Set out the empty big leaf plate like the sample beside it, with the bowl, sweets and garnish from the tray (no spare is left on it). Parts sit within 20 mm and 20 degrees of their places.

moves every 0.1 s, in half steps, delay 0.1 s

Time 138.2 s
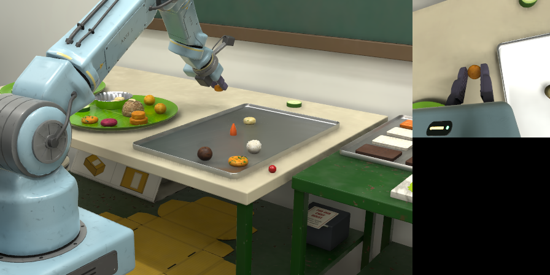C518 R504588631545569556577501436025e471506536

R412494443
R412496443500502500500
R412498443500502500500
R412498443
R412500443500502500500
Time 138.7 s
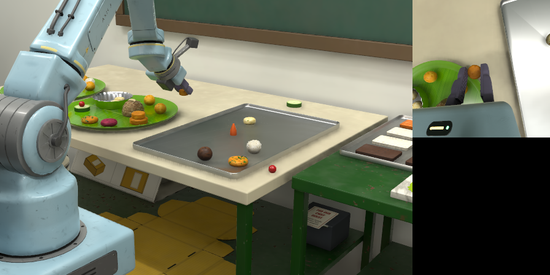C518 R480586615547569555576500435025e459493529

R413500445
R419506449
R427510454498502500500
R450520469
R473530482500502500500e501512514
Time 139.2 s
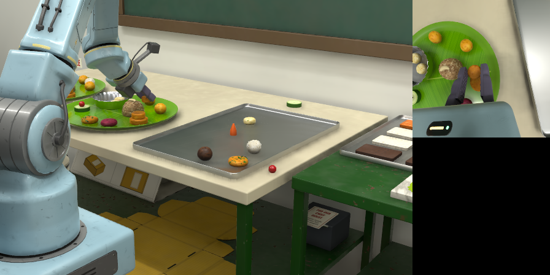C518 R461588602547569555576500434025e449487527

R490528493
R498516498
R500508500
R502504500500500500505
hold
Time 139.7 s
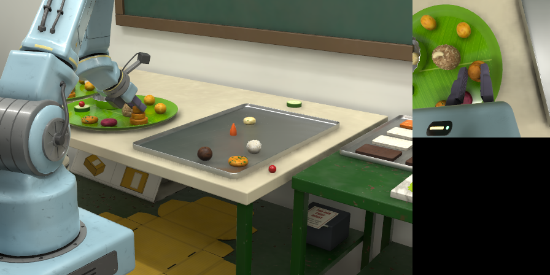C518 R459593600548569554575500434025e450490529

R500500500
hold
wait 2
R502500500
R504496498
R502484498
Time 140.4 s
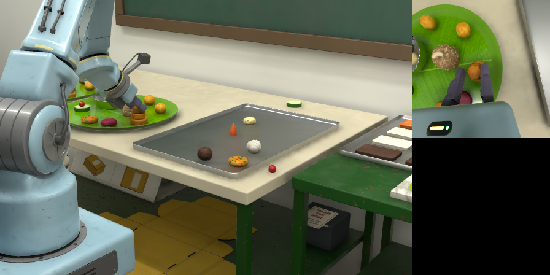C518 R459593600548569554575501434030e451490529

R504474500
R529468512
R561470522502502498523
R584482531504502498500
R592494537504502498500
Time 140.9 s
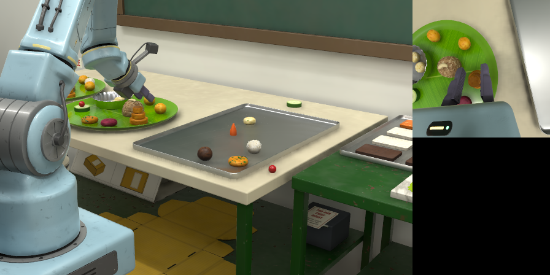C518 R471586605549568555574501433041e454488525

R598500536504502496500
R598500536504502496500
R598502536504502496500
R598504536504502496500
R596506536504502498500
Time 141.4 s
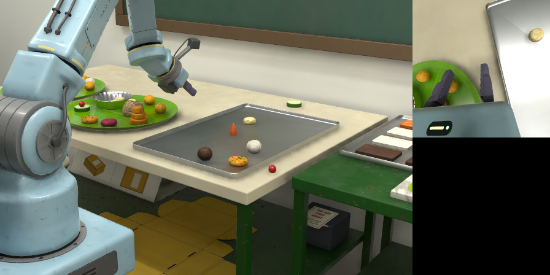C518 R498586615552564556573500431053e465496529

R598504536504502498500
R596504536506502496500e545544513
R596504536506502496500e545548515
R598504536504502496500e539552518
R596504536504502496500
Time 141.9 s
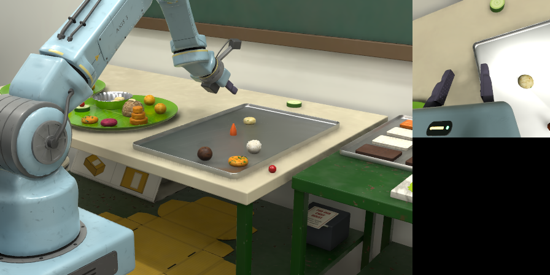C518 R525587626556561557571501430053e476508534

R598506536504502496500
R596504538504502496500
R592504538504502496500
R590508539506500496500
R582510533504500496500
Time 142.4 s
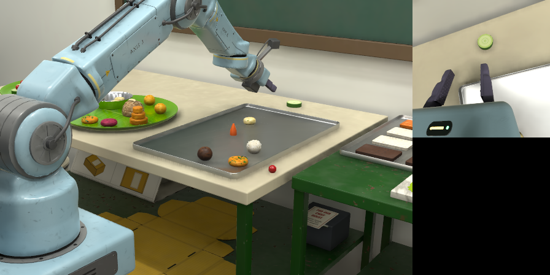C518 R549589635559557557570500428053e487529539

R570512528504502496500
R556514525
R543518519
R529518510
R512514505502500498500
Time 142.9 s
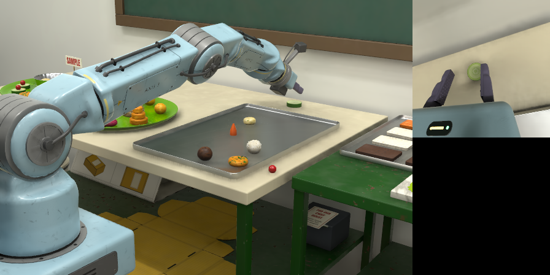C518 R566593641560555558569501427053e493554542

R502508502
R498504502
hold
hold
hold
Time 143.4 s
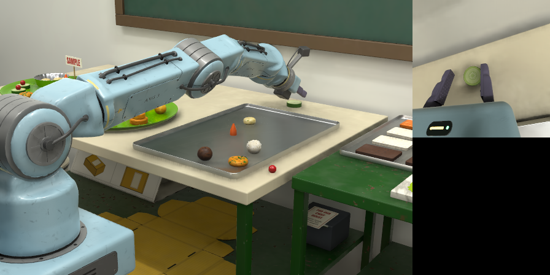C518 R566594641561554558569501427053e493556543

R500512500
R498524500
R498528500
R500524500
R500518500
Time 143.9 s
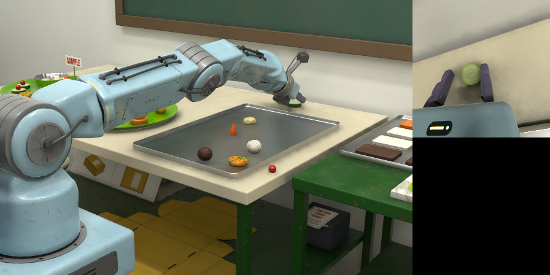C518 R566600641561554558569501427053e493558543

R500512502
R498504504
R496502504
hold
hold
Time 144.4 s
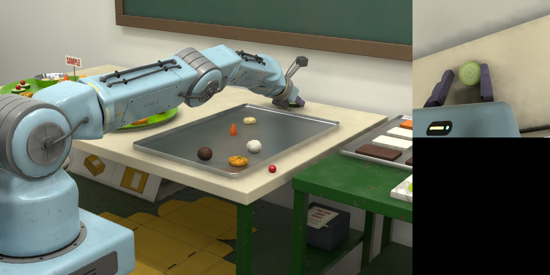C518 R565601642561554558569501427053e492560544

R500500500
R500500500500500500492
hold
hold
hold
R500500500500500500496
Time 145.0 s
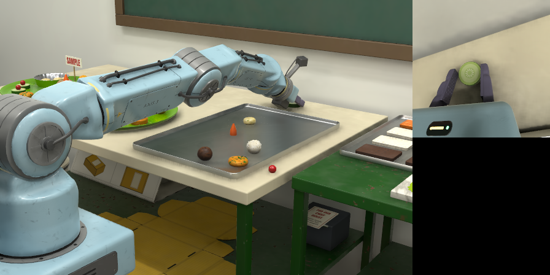C518 R565601642561554558569501427043e492561544

hold
hold
hold
R500496500
R500490500
R500482500
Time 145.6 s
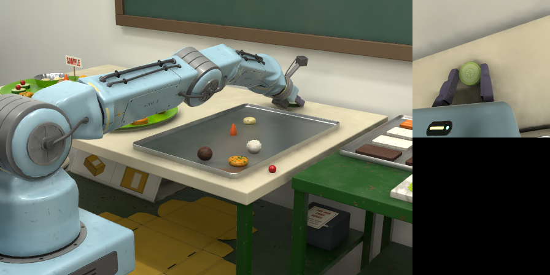C518 R565600642561554558569501427041e492560544

R500472500
R500470500
R500474500
R500484500
R500492500
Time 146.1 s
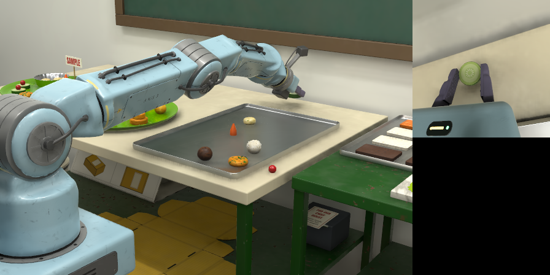C518 R565594642561554558569501427041e492556543

hold
hold
hold
R490488499
R478476497
R461472492500502500500
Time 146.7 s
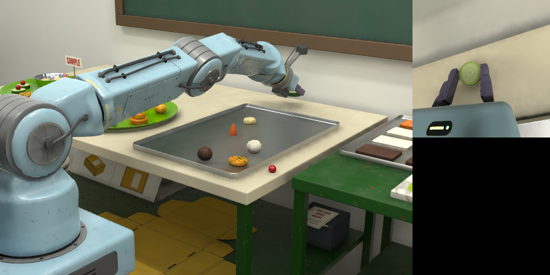C518 R563591642561554558569501427041e492549542

R447482489e482410493
R439484486500504502500
R429488484500504502500
R415492483500504500500
R407494480500506500500
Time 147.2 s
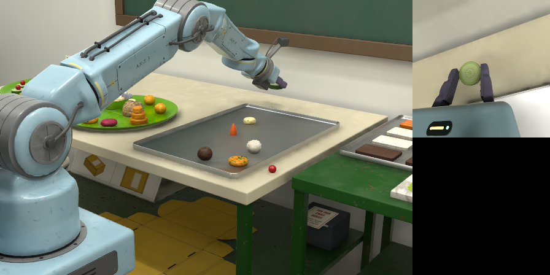C518 R547587639562554557567501426041e481525542

R400496478500506502500e436432502
R396498478500506502500e444442497
R397498480500508500500
R395500482
R397500482500506502500
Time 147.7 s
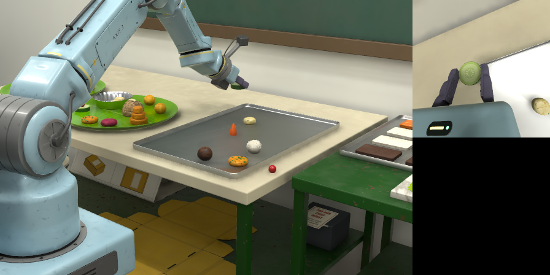C518 R517586632565554554563501423041e463510542

R395500480500506502500
R395500480498506500500
R395500480498506500500
R397498482500506500500
R395500480500506500500
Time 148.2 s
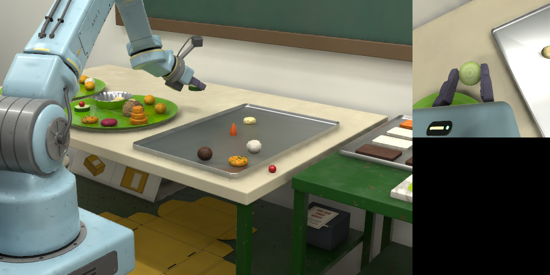C518 R488586626567554550559501420041e447501542

R397500480500506500500
R397500480500506500500e450488497
R395498480500506500500
R395498480
R395498482498504500500
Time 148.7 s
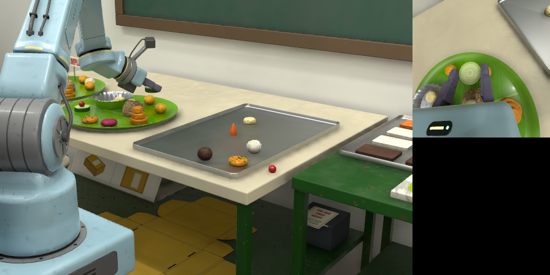C518 R459585620570554547556501417041e432498541

R397500480498506500500
R397504480500506500500
R397510480500506500500
R399516482500506500500
R409530483
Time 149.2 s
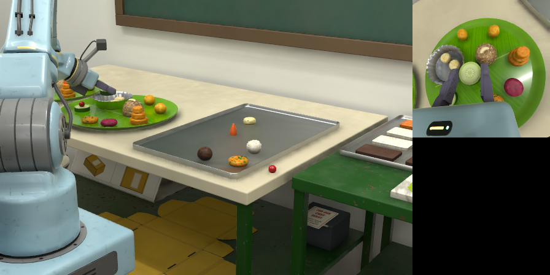C518 R431587614572554543551500414041e415499541

R427542486500504500500
R453548493
R478546495
R496536498e499522518
R498520500
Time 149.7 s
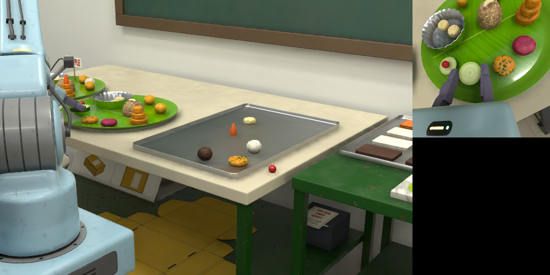C518 R419598611573554542550500413041e408507546

R500510500
R500502500500500500506
hold
R500500500
hold
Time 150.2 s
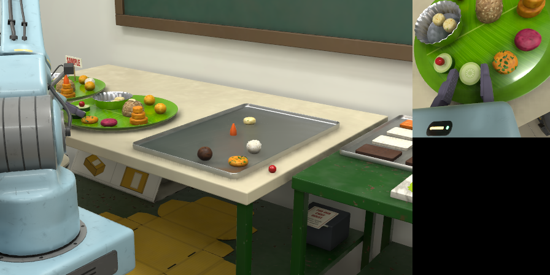C518 R419600611573554542550500413047e408508546

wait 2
R502500498
R502496498
R502484498
R506474494
R527462478498504504500
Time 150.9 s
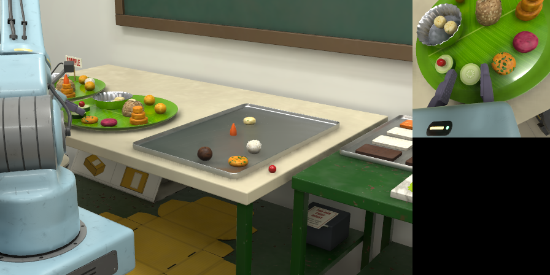C518 R421596610573555542549500413047e408505545

R548456459495510510479
R565464444493512512500
R572478436493514514500
R576488433493516516500
R578492429493516516500
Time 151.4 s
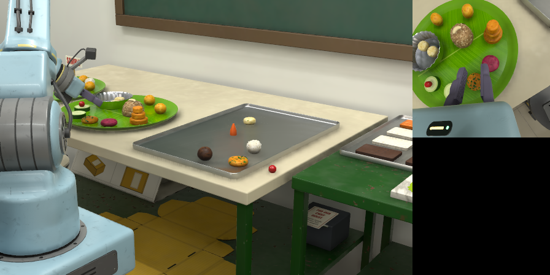C518 R440588594569566529538500408026e423491534

R576498429493516516500
R578500429495516516500e562468458
R576502429495516516500
R574500429495516518500
R574500429495516518500
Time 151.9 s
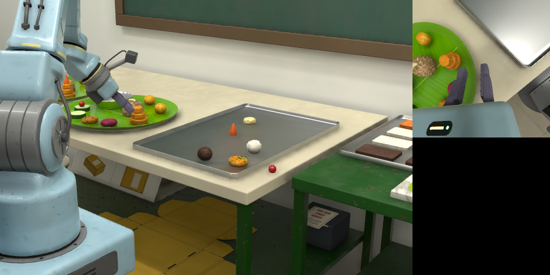C518 R461588575561578516524501403026e438482523

R574502429495518518500
R574502429497518518500
R574500429497518520500
R574500429497518520500
R574500429499518520500
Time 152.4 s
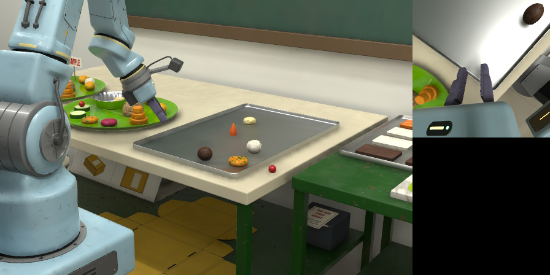C518 R482589556547588504507500400026e451476509

R574500431499518520500
R576502433499520522500
R574502435501520522500
R576500435501520522500
R576500437501520522500
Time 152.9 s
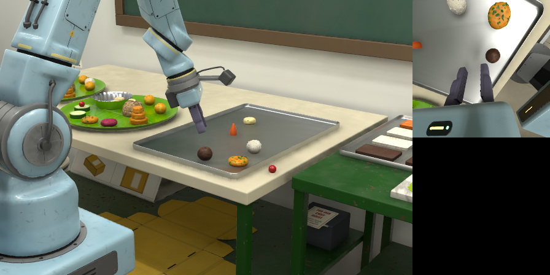C518 R503589538528596497488500401026e464475496

R578502437503520524500
R580504439505520524500
R581506441505520522500
R575508449505518522500
R564510458505516520500
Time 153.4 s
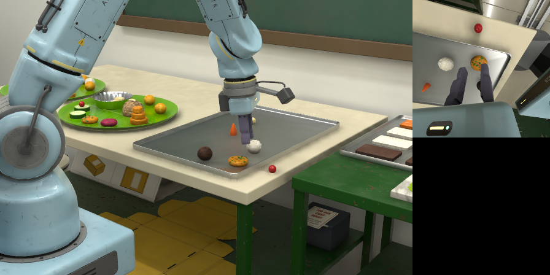C518 R522590524508600498472500404026e482480482

R550518469505514514500
R533520480502510508500
R515518491502504504500
R506512498
R500506500500500500500
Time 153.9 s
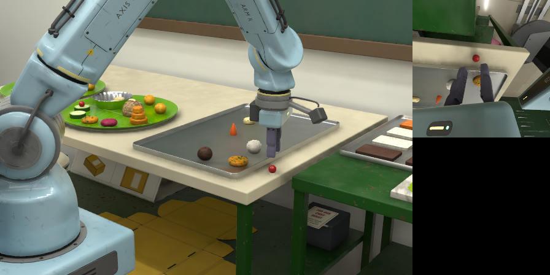C518 R531594519500600501465500406026e491485477

hold
hold
hold
R500514500
R498528500
R500534502
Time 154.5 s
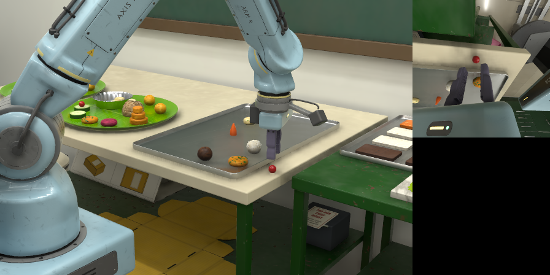C518 R530598519500600500464500407026e492487478

R500530500
R500522500
R500514500
R500506504
R502502506
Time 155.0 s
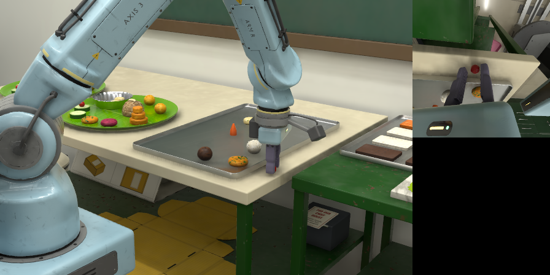C518 R530603519500600500464500407026e495490480

hold
hold
R500500500500500500493
hold
hold
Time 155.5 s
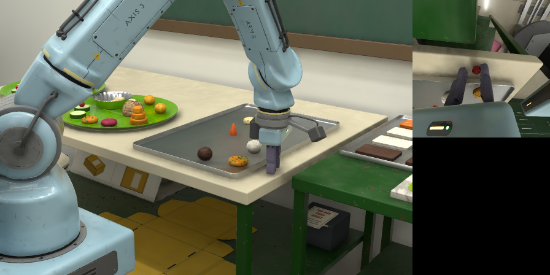C518 R531603520500600500465500407020e495490480

hold
R500500500500500500496
hold
hold
hold
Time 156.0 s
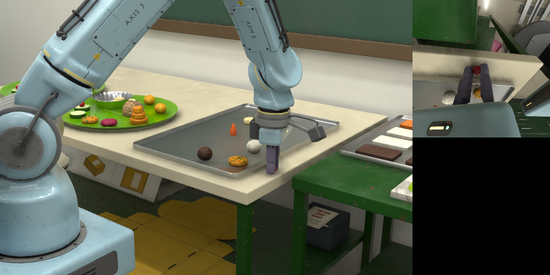C518 R531603520500600500465500406015e495490480

R500498500
R500494500
R500486500
R500476500
R500470502
R500470502
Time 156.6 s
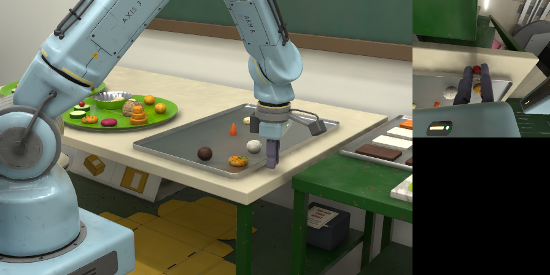C518 R531597520500600500465500406015e493487479

R500478500
R500490498
R502496500
hold
hold
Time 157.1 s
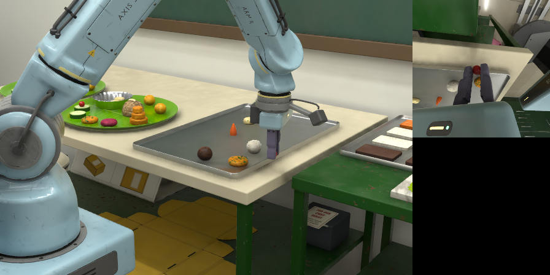C518 R531595520500600500465500406015e491486478

R489492509
R477484519
R456484537
R439488550
R426490561
